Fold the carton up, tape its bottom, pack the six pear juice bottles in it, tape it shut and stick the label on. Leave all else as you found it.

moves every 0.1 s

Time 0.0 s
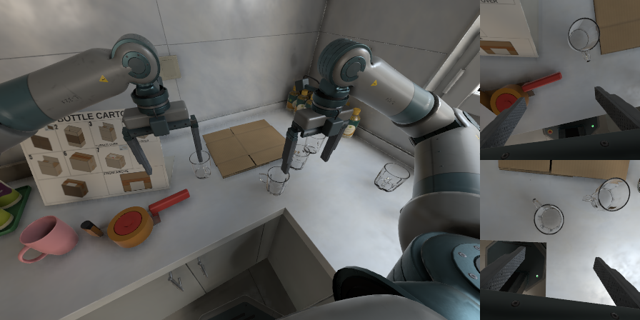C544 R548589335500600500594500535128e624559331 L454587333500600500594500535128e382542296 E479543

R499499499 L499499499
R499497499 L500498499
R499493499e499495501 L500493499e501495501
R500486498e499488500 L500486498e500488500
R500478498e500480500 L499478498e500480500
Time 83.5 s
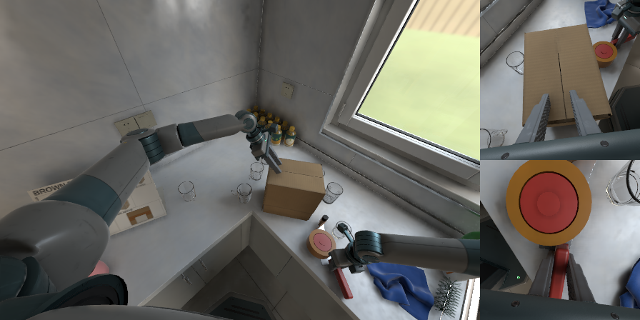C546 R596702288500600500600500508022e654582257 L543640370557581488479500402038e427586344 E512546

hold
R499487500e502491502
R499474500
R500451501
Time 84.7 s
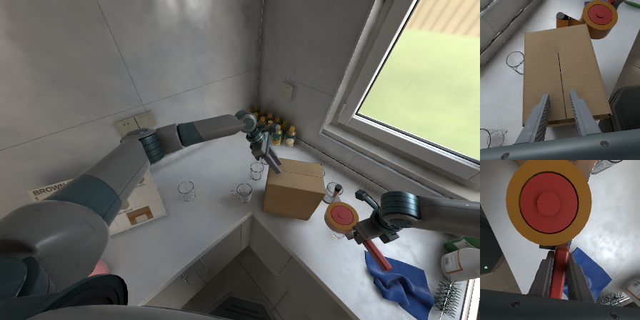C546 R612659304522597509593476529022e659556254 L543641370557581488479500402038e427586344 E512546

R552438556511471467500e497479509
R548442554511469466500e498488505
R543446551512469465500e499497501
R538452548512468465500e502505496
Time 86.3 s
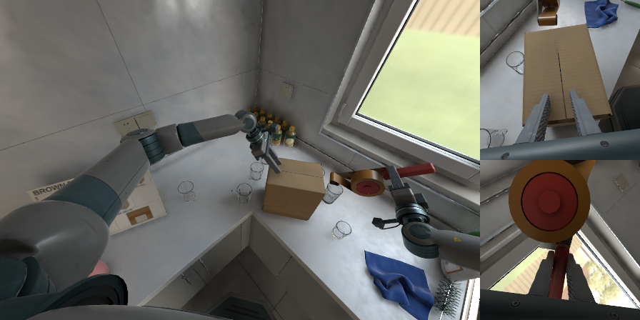C546 R640620350531505595436427525021e663566235 L543640370557581488479500402038e427586344 E512546

R479519508
R483515504
R490509502
hold
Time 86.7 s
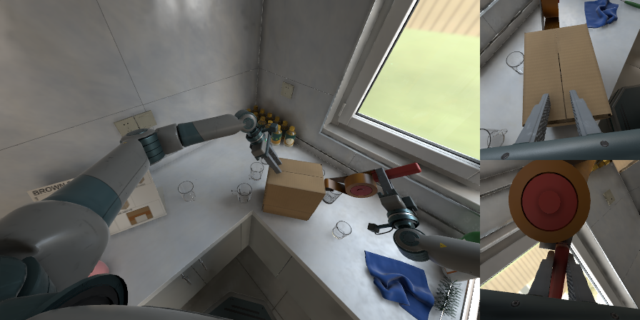C547 R635625352524500597428433518021e662570239 L543640370557581488479500402038e427586343 E512546

hold
hold
hold
R490498499
R482498499
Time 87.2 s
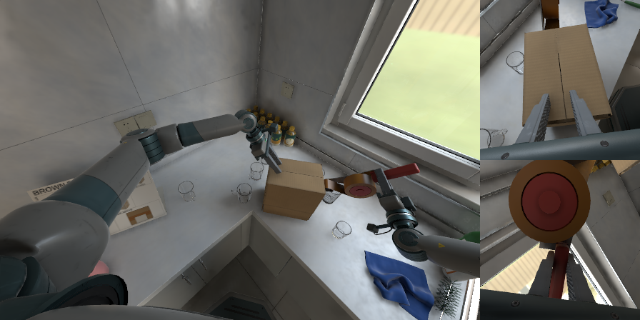C546 R635626352523500597428433518021e662570239 L543640370557581488479500402038e427586344 E512546

R477498500
R479498501
R484498502501499501500
hold
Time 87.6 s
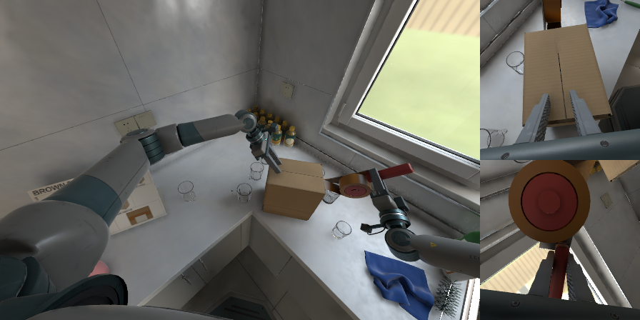C546 R629626352524500597427435518022e661572242 L543640370557581488479500402038e427586344 E512546

hold
hold
hold
R493491501501499502500
R492482501500499501500e501491501
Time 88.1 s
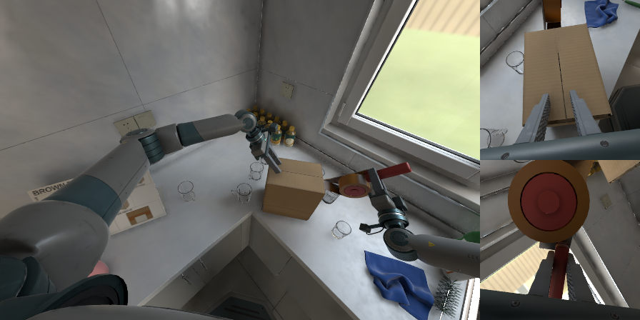C546 R628626352524500597426435518022e661572243 L543640370557582488479500402038e426586344 E512546

R491475501500499500500
R491471502500499500500
R491470502500499499500
R491470502500499499500
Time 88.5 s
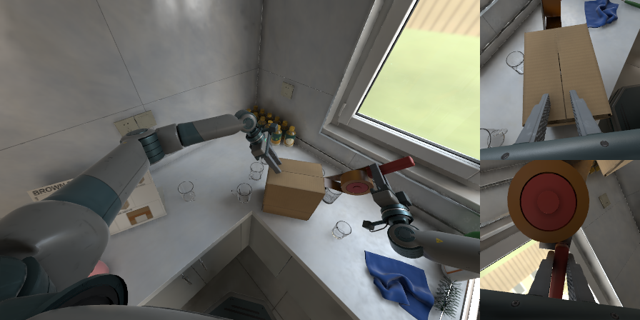C546 R627619352524501597423439519022e662568241 L543640370557582488479500402038e427586344 E512546

R491469502501499499500
R490469502501499498500
R487464503500499494500
R482459504498499490500e501484503
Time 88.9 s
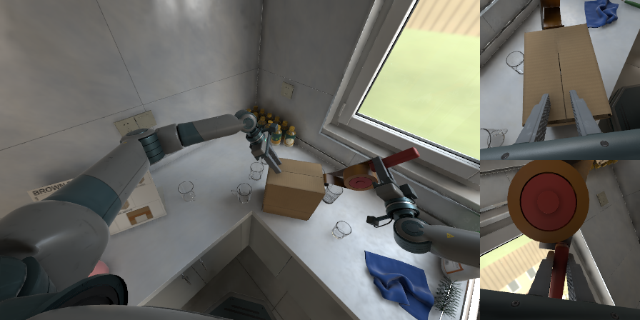C546 R625610353523500597420444519022e663565239 L543640370557582488479500402038e427586344 E512546

R473457506497499486500e498483514
R463459508497499483500e495485526
R454466510497499481500e489489541
R450474511496500478500
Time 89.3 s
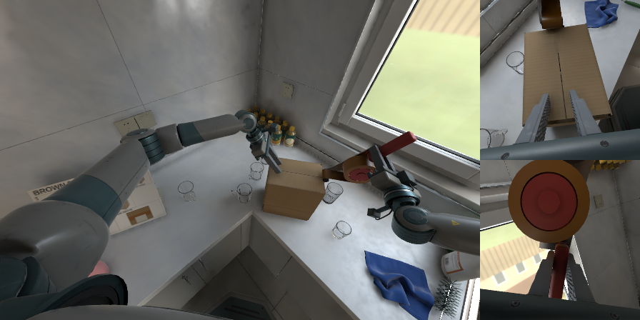C546 R616598355523500597411459521022e662560245 L543640370557581488478500402038e427586344 E512546

R452483511496500479500
R455490510496500480500
R454493510496500481500
R449494511496500482500e469499561
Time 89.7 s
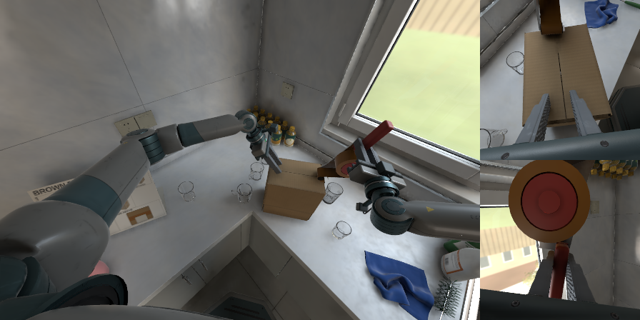C546 R602593359523499597405479523022e657559261 L543640370557581488479500402038e427586344 E512546

R443496513495500482500
R440497514495499482500
R438498514495499482500
R441500513495499482500e452500560
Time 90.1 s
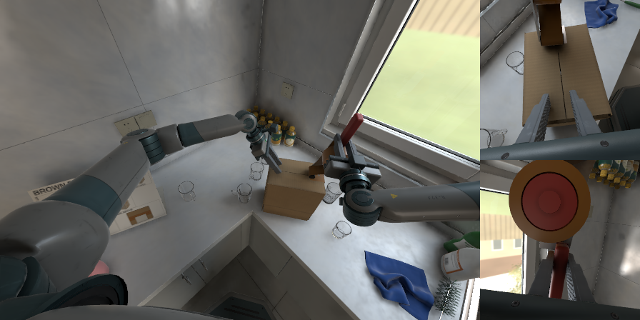C546 R585591363523499597403498523021e646559281 L544640370557581488479500402038e427586344 E512546

R456502510496500487500
R473503506
hold
hold
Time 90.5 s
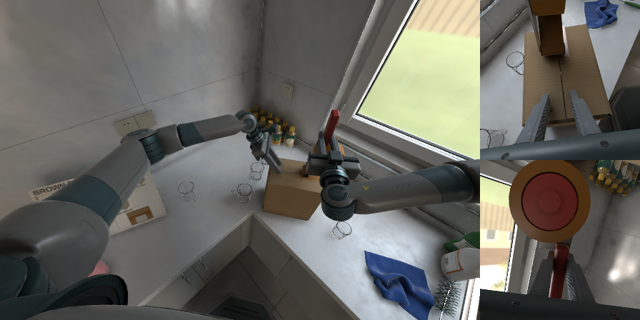C546 R574590365524499597403509524021e637559292 L544640370557581488479500402038e428586344 E512546

hold
hold
R493504501498499497500 L495500499
R487504503497499495500 L491488501500500501503
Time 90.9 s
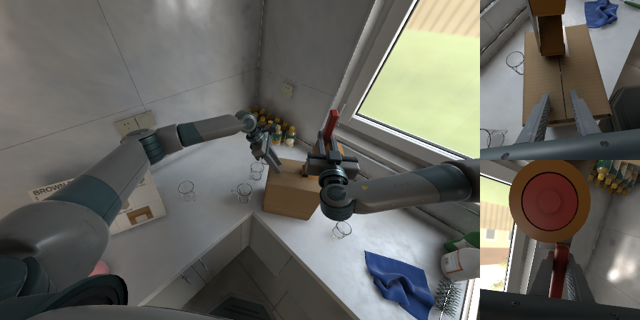C546 R574590365523499597403510523021e636559292 L543640370557581488478500402038e427586344 E512546

R481504504497500493500 L484467506500501500503
R478504505497500492500 L478443514500500499491
R476504504498500492500e479507518 L475426520499501497500e484463507
R475504504497500491500e480513516 L474421525499501496495e486461507
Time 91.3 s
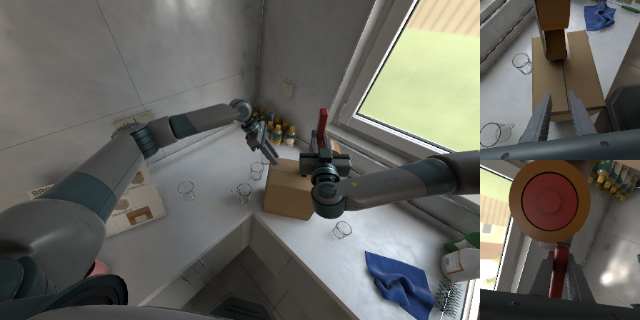C547 R568590366523499597405519523021e630558297 L538628372557581488478500402031e423580344 E512546

R468506505496500489500 L474419528499501495500e489461507
R458508508495500485500 L475419529499501495496e492462506
R450510510495499482500 L476419529499501495500e495463505
R445512511495499480500 L477422528499501495500e500465505
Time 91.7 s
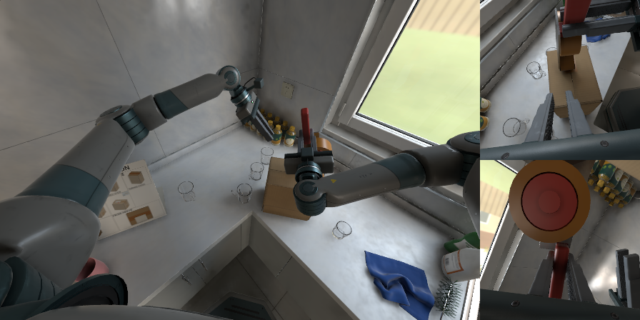C547 R557591369524499597409535522021e619560305 L530603381561578486477500403023e418568346 E512546

R444515512494499480500 L485433523499500495500e505470505
R445516512494500481500 L498446516499500496497e512475505
R447518511494500482500 L516462507e522480506
R448520510495500482500 L534473499
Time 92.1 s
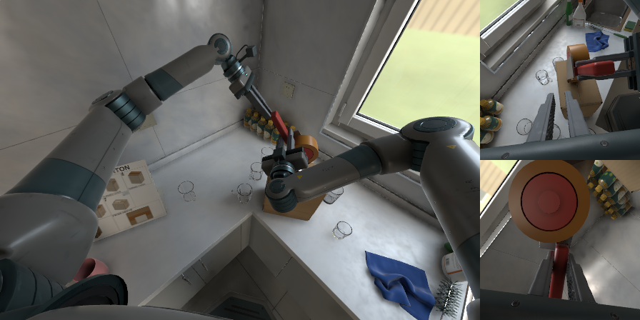C547 R540594373523499597420557520021e601559315 L528585388565575485477500403020e421559347 E512546

R450522510495500482500 L554484491
R450523510495499481500 L570491484500500500500
R451525510495499482500 L581497481e565495505
R454525509495499483500 L585500479500500500505e568493502
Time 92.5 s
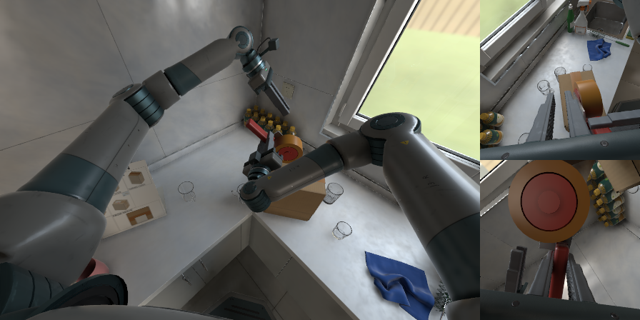C547 R525601376523499597435575516021e583561321 L546581384565575484477500403020e436556349 E512546

R462519507496500488500 L580505479501500501500
R470512505 L571510479501500503500
R477506503 L555524480502500506500
R481502503 L541538481503499510509
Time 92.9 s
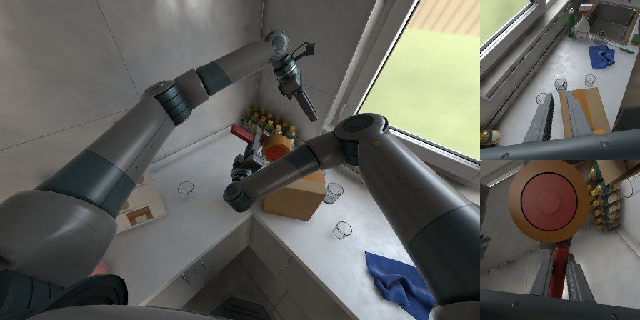C547 R514606378524499597446583514021e570563323 L569584378562576484476499403025e455554348 E512546

R482501503 L525557481504499515500e539506494
R483500504 L514572481505499519509e536510493
R482500503 L506582481506500522500e536514491
R482500503 L503586481506500523508e540517489
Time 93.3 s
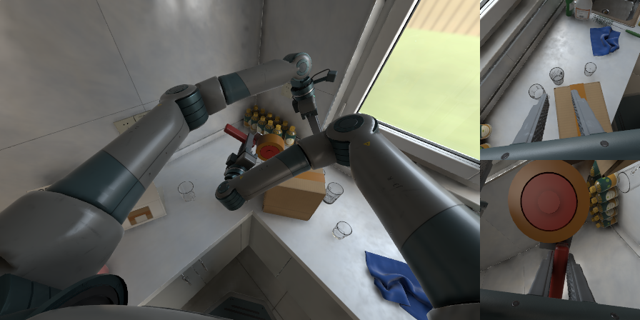C547 R508605380523500597446583513021e565563323 L575603373548587488477499403043e466556347 E512546

R482500503 L501587481506500524500e545519486
R483500503 L501585481506500524500e548521482
R483500503 L500571484505500519500e543521484
R483500503 L500555489504500513500
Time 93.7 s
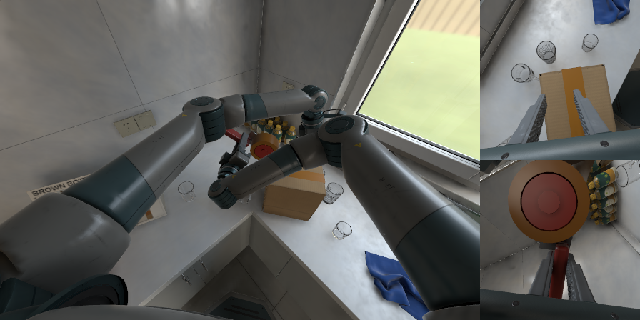C547 R503605381523500597446583513021e561564323 L576630367526596493477499403051e479563342 E512546

R480499501 L499539495
R478499500 L499529497501500503504
R479502500500499502500 L499520498
R483506500500500500500 L499514498500500500497
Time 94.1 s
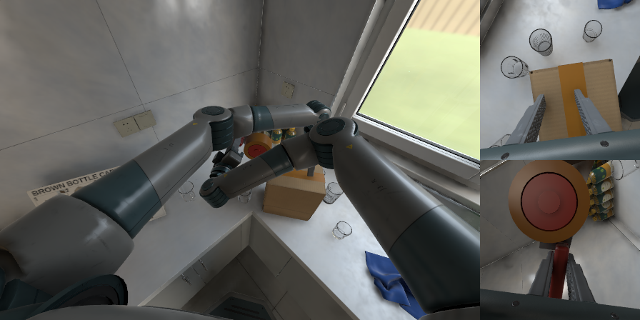C547 R497606382523501597443581513022e556566323 L576641366520598495477500403055e483567340 E512546

R491510500500500496500
R497513499500500495500
R503513498
R508510498
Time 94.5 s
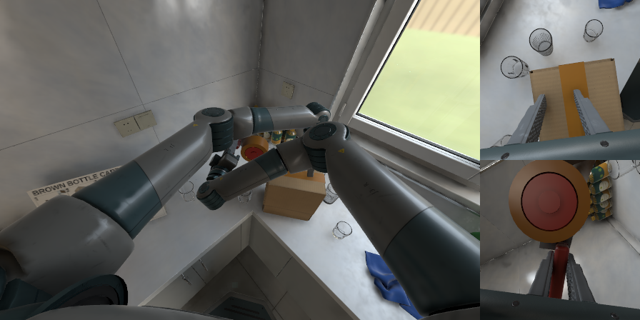C547 R495609382523500597446583513021e553569323 L576641367521598496477500403052e483568340 E512546

R509507498499500498500
R508507498
R506511498
R505516498e503517497
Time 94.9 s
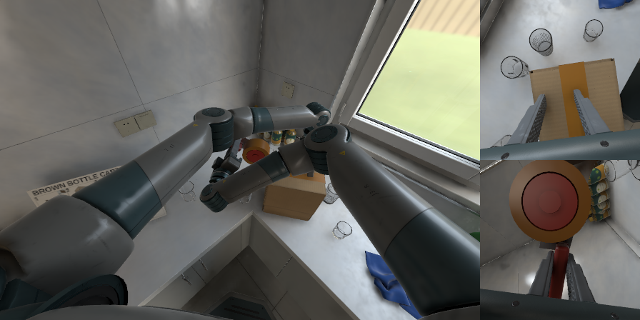C547 R497612382523500597445582512022e555570322 L576641367521598496477500403052e483568340 E512546

R504519499e505528494 L499506499
R503522499e508534492
R503522499e508535491
R504522499
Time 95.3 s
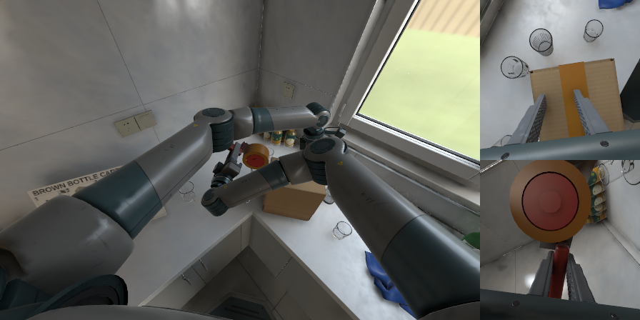C547 R497619382523501597445582512021e556580320 L576641367521598495477500403052e483568340 E512546

R504516499
hold
hold
hold
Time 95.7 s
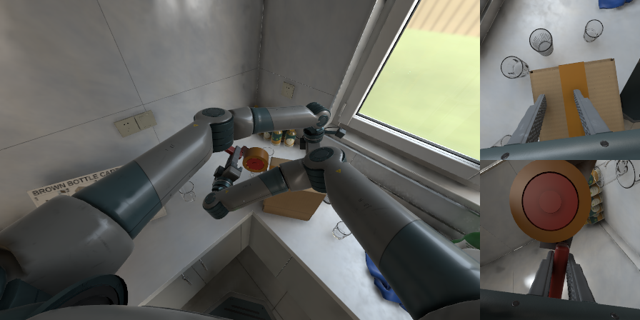C547 R497623382523500597444582513021e557585319 L576641367521598495477500403052e483568340 E512546

hold
hold
R510488497501500503500
R518478496503501511500
R527470494505501518500
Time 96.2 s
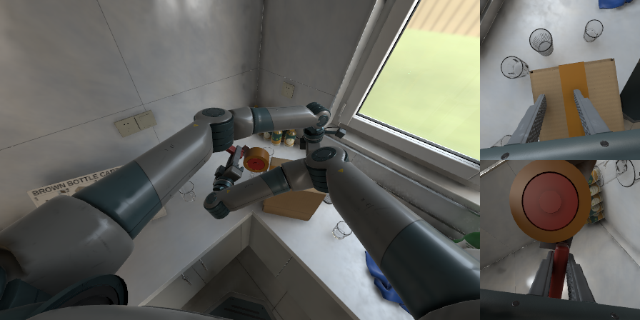C547 R498621381523501597441579513021e560584319 L577641367521598495477500403052e483568340 E512546

R532469493506501521500
R534470492506500522500
R533474492506500522500
R525481494505500516500
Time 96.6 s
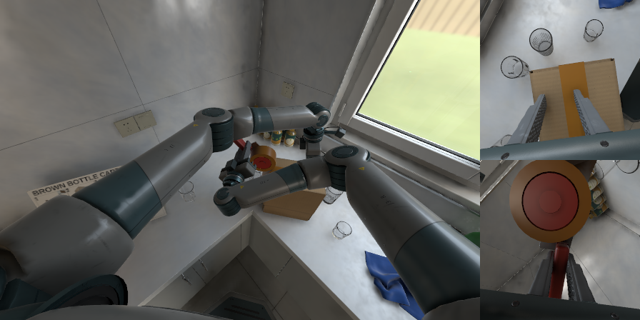C547 R508613379523501597423561517021e572583319 L576641367520598496477500403052e483568340 E512546

R513488496503500507500
R493495501501501497500
R475498506498501489500
R461499509497500484500
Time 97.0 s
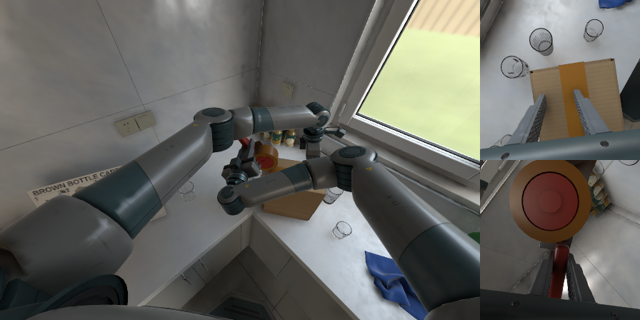C547 R508611379523500597420558519021e572583319 L576641367520598496477500403052e483568340 E512546

R456498509496500482500 L499504498
R456498509496499481500 L499495498
R460499508496499482500 L499482498500500500497
R471499505497499486500 L498458500499500497507
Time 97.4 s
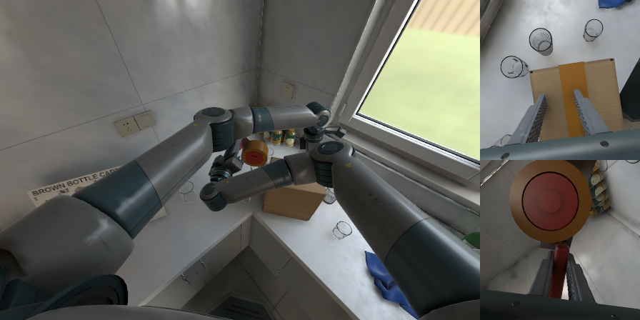C547 R495610382523500597432572516021e558580320 L576641366520598495477500403050e483567340 E512546

R482498501 L497433504499500493490e483468511
R491493498498500494500 L494418509497500486490e468469515
R496488498499500495500 L492412514495500480489e457473516
R497479499498500493500 L490410518494500476500e452481515
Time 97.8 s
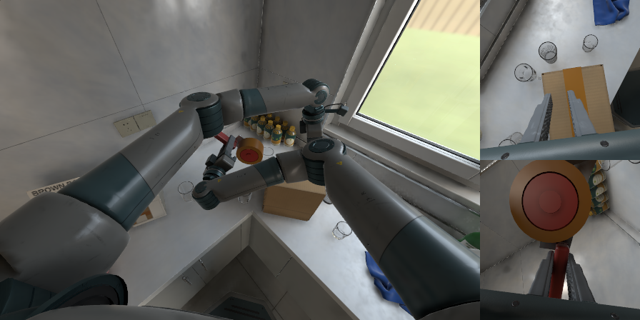C547 R491609383523500597438577514021e554578320 L575619369531595493477501403029e474558344 E512546

R498473500498500491500 L488410521493500474493e451487512
R503470499498500491500 L484413521494500474500e452491510
R511472496499500492500 L479420520494500475497e454496508
R523479493 L469436519496500480500
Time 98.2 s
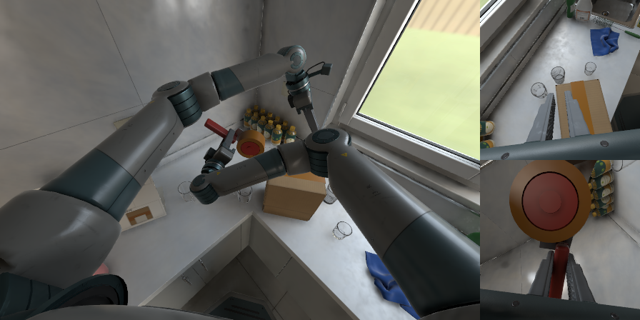C547 R491602382523501597445582512021e555571322 L570593376555583487477500403019e458554348 E512546

R533485491 L458454518497501485500
R540490490501500500500 L442473518
R543492489 L428486518e441507500
R545493488501500502500 L418494518499500498500e436508497
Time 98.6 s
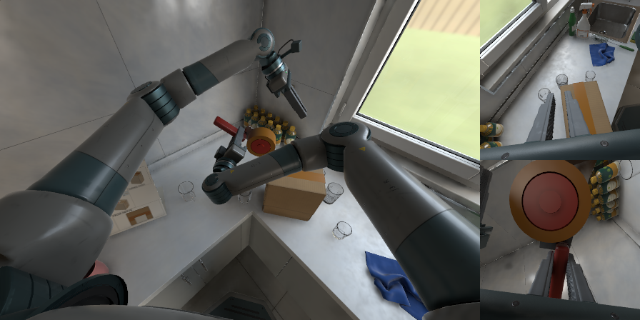C547 R502598380522500597445583512021e565568322 L555581382565575485477501403019e442555349 E512546

R548492487501501502500 L414498517e438507495
R559489485502501505500 L420502515499500501500e446505493
R571486482503501508500 L431509513500500502500
R581484480503500511500 L447525510501500505500
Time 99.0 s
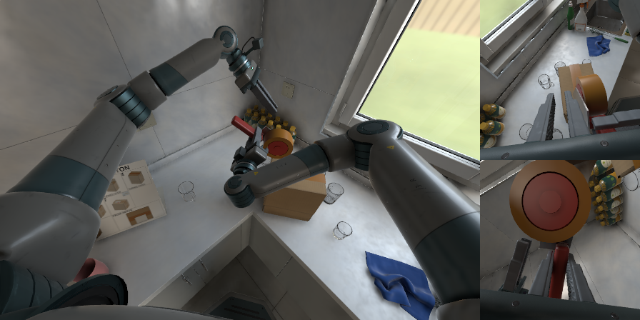C547 R519596376523500597441580513021e582565320 L530582388565574485477500403019e423557347 E512546

R587482479504500513500 L462540507501501508500
R589482479504501514500 L476544504502501509500
R588481478504501514500 L486539502501500508500
R585481479504501513500 L492526500501500505500
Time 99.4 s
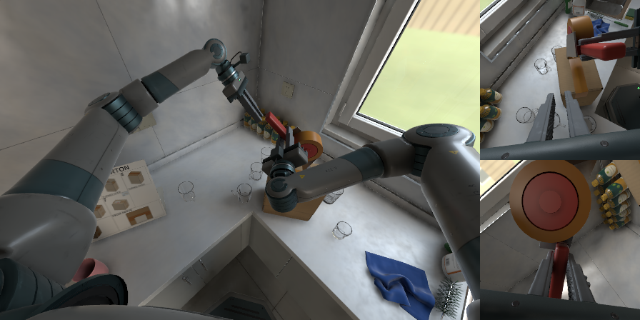C547 R544591370522501597429569516021e608562311 L520594390559579486477500403019e417561346 E512546

R579482479504501512500e580484449
R565485482503501510500
R548489486502501507500
R528492491
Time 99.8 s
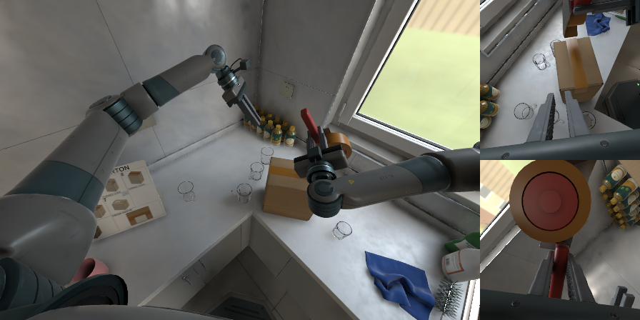C547 R566587365523500597421559518021e630558297 L518597391557581486477500403019e416562346 E512546

hold
hold
hold
hold
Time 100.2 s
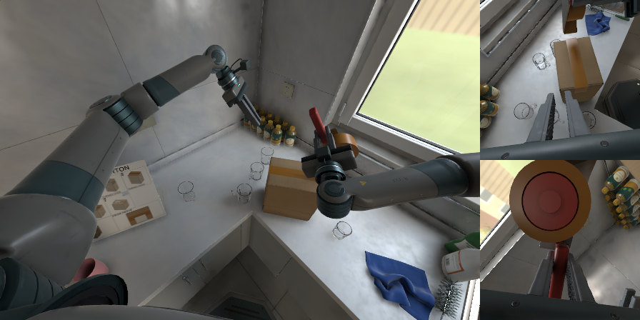C547 R569586364523500597420558519021e633557293 L519597391557581486477500403019e417562346 E512546

R500498498
hold
hold
R500499498
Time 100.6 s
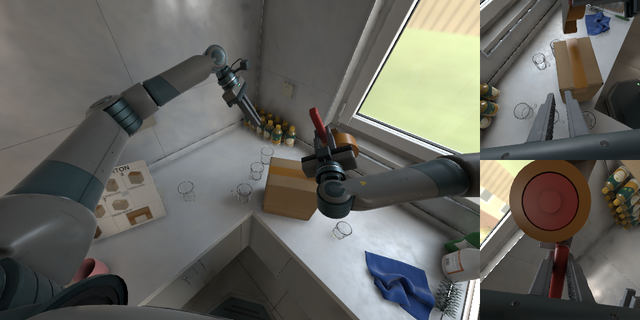C547 R570586364523500597420558519021e633557293 L519597391557581486477500403019e417562346 E512546

R500499497
hold
hold
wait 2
R507491501499502502500
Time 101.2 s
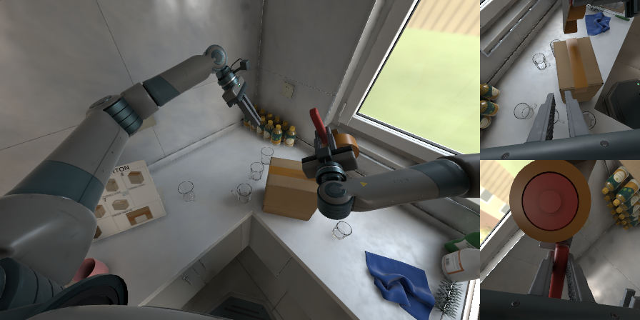C547 R570586364523500597420558519021e633558293 L519597391557581486477500403019e417562346 E512546

R517483504496506506500
R534470508492513513500
R549463510489519520500
R561464509488524525500
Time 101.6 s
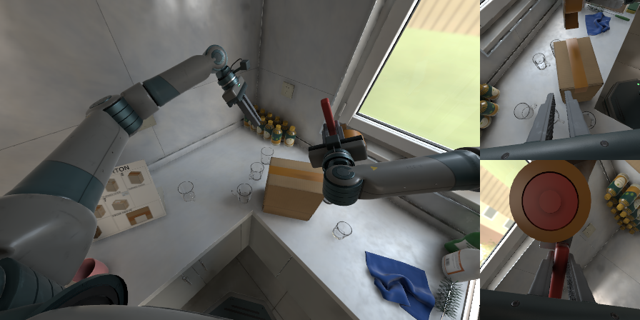C547 R578580366533510594416549524021e637552290 L519597391557581486477500403019e417562346 E512546

R567472505488527528500
R568485500489530530500e516485481
R568497496491532531500e514492483
R566510491492534531500
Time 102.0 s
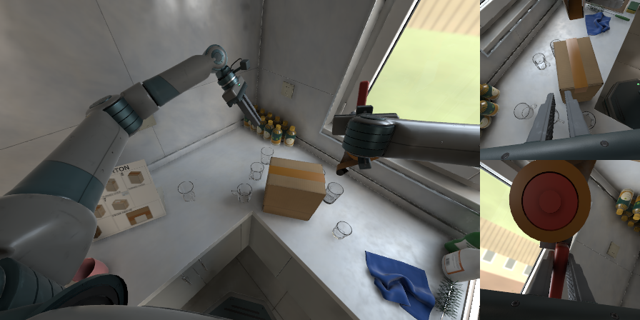C547 R599574368552535578415526545021e642546284 L519597391557581486477500403019e416562346 E512546

R563520487494535531500
R561530482495536531500
R558536479497537530500e512509484 Le505501501
R556543476498539530500e513503482 Le503497501
